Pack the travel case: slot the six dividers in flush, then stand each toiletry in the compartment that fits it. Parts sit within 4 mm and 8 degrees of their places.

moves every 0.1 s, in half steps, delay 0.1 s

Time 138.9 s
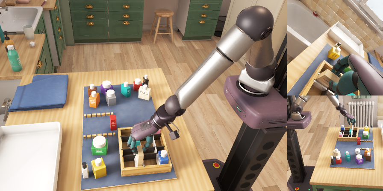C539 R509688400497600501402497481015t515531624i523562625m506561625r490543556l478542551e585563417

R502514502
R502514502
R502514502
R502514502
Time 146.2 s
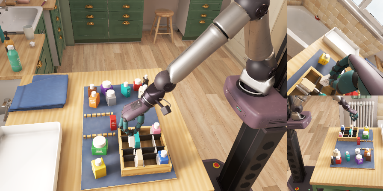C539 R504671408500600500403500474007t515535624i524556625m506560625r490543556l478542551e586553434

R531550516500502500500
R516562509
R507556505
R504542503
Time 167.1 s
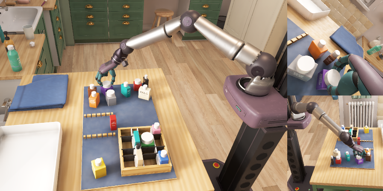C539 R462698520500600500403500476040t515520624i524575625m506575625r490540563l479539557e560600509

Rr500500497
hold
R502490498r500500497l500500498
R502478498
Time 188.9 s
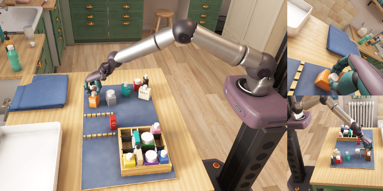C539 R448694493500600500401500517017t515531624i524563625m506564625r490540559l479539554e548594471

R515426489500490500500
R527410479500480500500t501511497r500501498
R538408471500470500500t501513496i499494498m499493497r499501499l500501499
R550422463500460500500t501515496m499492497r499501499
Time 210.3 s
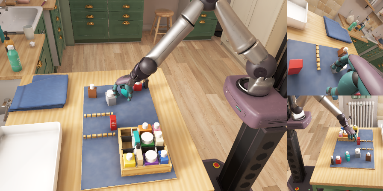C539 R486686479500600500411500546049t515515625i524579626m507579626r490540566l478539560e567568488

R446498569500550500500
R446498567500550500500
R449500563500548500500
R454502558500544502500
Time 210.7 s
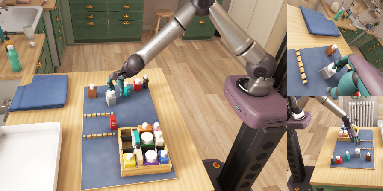C539 R476686492501600500430501571049t515515625i524579626m507579626r490540566l478539560e561577489

R464506548500536502500
R475512536502526502500
R486512522502516500500
hold
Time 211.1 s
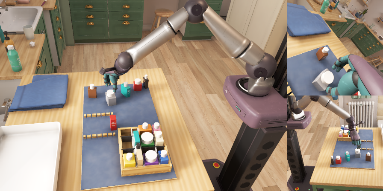C539 R470687498500600499444500583049t515515625i524579626m507579626r490540566l478539560e558582489

hold
hold
hold
R502516498
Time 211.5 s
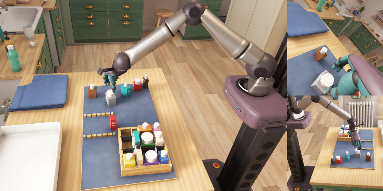C539 R469689500500600500447500584049t515515625i524579626m507579626r490540566l478539560e557584489

R502534498
R502544498
R502542500
R502532500
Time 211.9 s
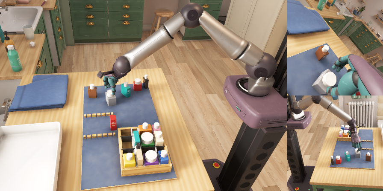C539 R469694500500600500446500584049t515515625i524579626m507579626r490540566l478539560e555586489

R502520500t500508500i500493500m500493500
R502512500i500487500m500487500
Rt500508500
Rt500506499m500497499
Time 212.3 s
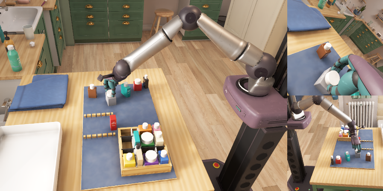C539 R469697500500600500446500584036t515520625i524571626m507572626r490540566l478539560e554589489

Rt501509498i499497498m499498498l501500499
Rt502516496i499494498m499495497r500500497l501500497
Rt502521495i498491497m499491497
Rt501514497i499493498m500493498r500500497
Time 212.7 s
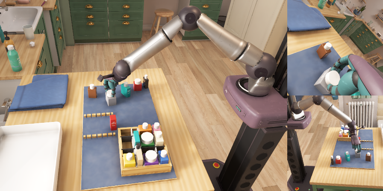C539 R469698500500600500446500584033t515522624i524570626m506571625r490540564l479539558e554589488

Ri499492498r500500497l501501497
R502498500
R502490500r500500497
R502480498r500501497l500500498
R504456493
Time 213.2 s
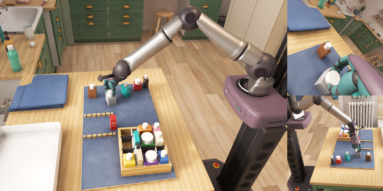C539 R469697500500600500446500584033t515522624i524570625m506571625r490540561l479540555e554589488

R507434485r500501497l500500498
R513410464500502502500
R522398441500504500500t502515496r500501498l500501498
R532400413500506500500t502517496i498491498m500492498
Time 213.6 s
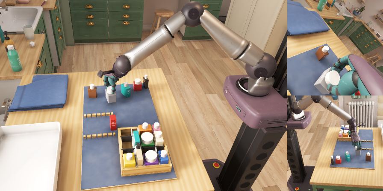C539 R470687497500600500447500585033t515522624i524570625m506571625r490541557l479540552e558580487

R538412389500508500500t502519496i498490498m500491498r500501499l500501499
R543436376500510500500r500501499l500501499
R546458371500510500500r500502499
R547478367500510498500m500491497
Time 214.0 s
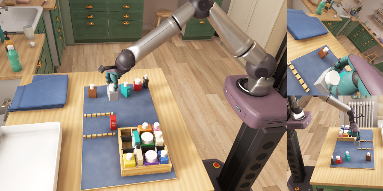C539 R476674480499600500451499587033t515522624i524570625m506571625r490542556l478541551e562571479

R547488369500510498500
R547494367500510498500
R549496367498510500500
R549498367498510500500
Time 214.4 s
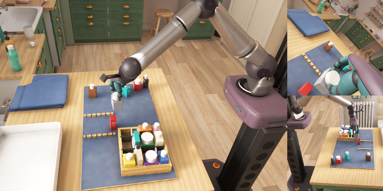C539 R483672459500600500456500590033t515522624i524570625m506571625r490543556l478541551e561570469

R549498369500510500500
R546500371500510500500
R544500372500508500500
R541500386500508500500
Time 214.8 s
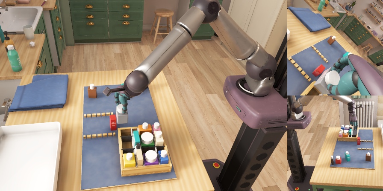C539 R489672440500600500460500592033t515522624i524570625m506571625r490543556l478541551e560570461

R535504405500506500500
R526516432498506500500
R517532456
R510546480
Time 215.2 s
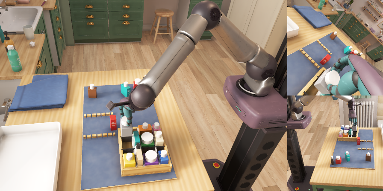C539 R495674423500600500464500593033t515522624i524570625m506571625r490543556l478541551e558574451

R505554493
R504550499500500500500
R502538500
R502522502
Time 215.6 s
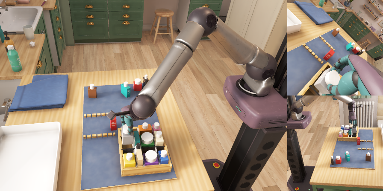C539 R496682421500600500465500594033t515522624i524570625m506571625r490543556l478541551e556579449

hold
Rt501519495
hold
hold
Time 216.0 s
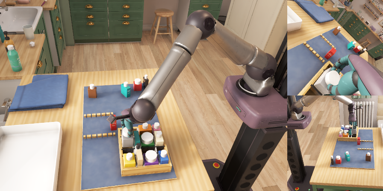C539 R496684421500600500465500594033t515522624i524570625m506571625r490543556l478541551e555579449

hold
hold
R501496504
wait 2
R502498502
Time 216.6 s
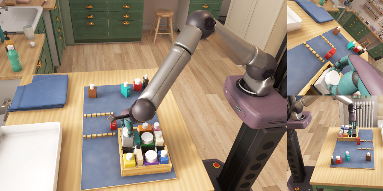C539 R496684421500600500465500594033t514522624i524570625m506571625r490543556l478541551e555579449

R502502502502502498500
R502506502
R502510502
R500512502500500498500
R502512502
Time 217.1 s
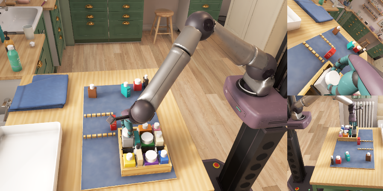C539 R496685421501600501465499594033t514522624i524570625m506571625r490543556l478541551e554581449

R502514502
R502514502
R502514502
R502512502
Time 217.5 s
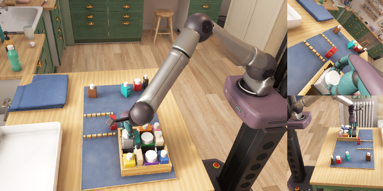C539 R496688421501600501465500594033t514522624i524570625m506571625r490543556l478541551e554582448

R502512502
R502514502
R502514502
R502514502
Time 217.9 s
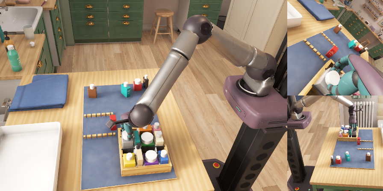C539 R495690421501600501465500594033t514522624i524570625m506571625r490543556l478541551e553584448

R502514502
R502514502
R502514502
R502512502
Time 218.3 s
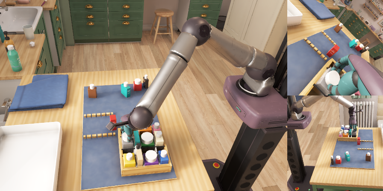C539 R495693421501600501465500594033t514522624i524570625m506571625r490543556l478541551e552585447

R502512502
R502510502
R502508502
Rt501517496i499491498m500492498
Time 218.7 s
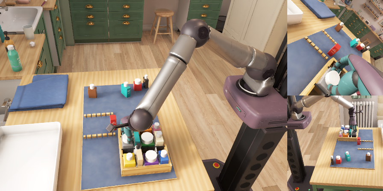C539 R496695421501600501465500594033t514522624i524570625m506571625r490543556l478541551e551587447

Rt500508499i500496499m500496499
R502498502t500499500i500501500m500501500
Rt500497500i500503500m500503500
Rt500496500i500505500m500505500
Rt500495500i500506500m500506500r500499502l500499501
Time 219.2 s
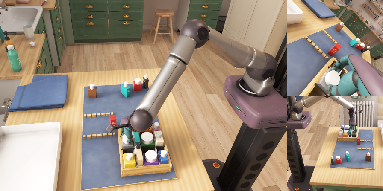C539 R495695421501600501465500594038t514520625i524572625m506573625r490543556l478541551e551587447

Rt501496500m500504500r500498506l501498505
Rt501498500m500501500r500498504l501499504
Rr500497504l501499506
Rr500498504
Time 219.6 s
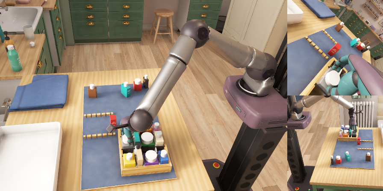C539 R495695421501600501465500594047t515516625i524577625m506578626r490542560l479540554e551587447

R502492502l500499504
R502484502l500500502
R502466502r500500502
R501450504l500500501
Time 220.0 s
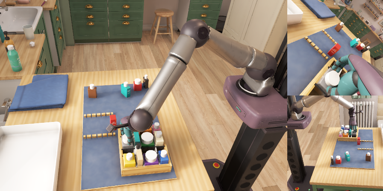C539 R495695421501600501465500594046t515516625i524578625m506577626r490540564l479539559e552586447

R495444515500502500500
R486448532t500503500i500497500m500498500r500501501
R471464555500506500500t500504500i499498500
R456478577500508502500t500501500i500498500
